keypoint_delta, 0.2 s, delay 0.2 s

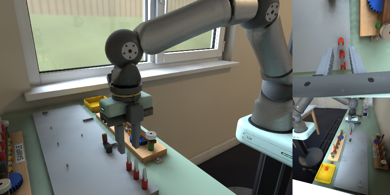R -42 265 412, 1 100 0, 83 -1 56, 28. Camera 1143, 0 33 94, 100 0 0

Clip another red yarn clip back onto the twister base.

R500538500500500500500500500
